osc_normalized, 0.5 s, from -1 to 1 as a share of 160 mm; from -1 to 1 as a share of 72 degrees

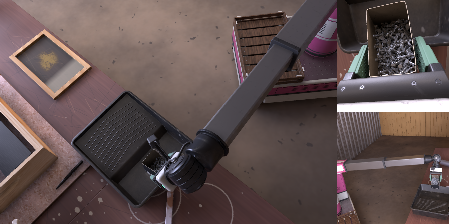R 845 920 124, 38 -33 -86, -67 -75 -1, 72. Camera 751 1163 953, 8 -46 -88, -99 4 -11

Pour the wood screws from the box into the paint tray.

[0.083, -0.027, -0.033, 0.151, 0.157, -0.031, -0.40]
